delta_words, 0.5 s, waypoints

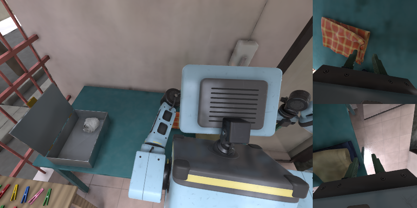R 605 665 449, 0 100 0, 99 0 -13, 40. L 288 784 622, -41 91 3, 91 41 -5, 44. Base. Camera 1569, 1 74 68, 100 -2 0

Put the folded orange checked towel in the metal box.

R down 1 L left 7 up 14 tipnear 1 tipright 13 open 10 B500500500
